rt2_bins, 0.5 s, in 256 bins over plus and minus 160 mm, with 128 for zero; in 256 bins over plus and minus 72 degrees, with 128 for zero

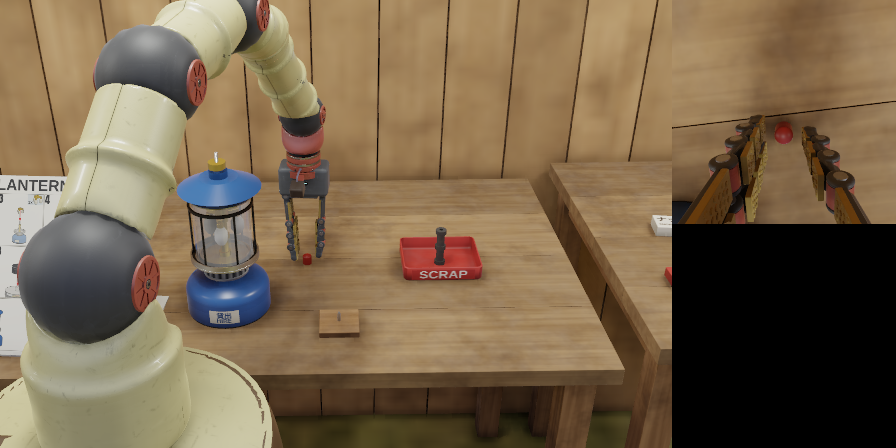R 746 -149 38, 0 0 -100, -4 -100 0, 33. Base. Camera -600 -268 825, 88 4 -48, 4 -100 -1

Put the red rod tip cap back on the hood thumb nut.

0 128 128 119 128 128 128 191 128 128 128
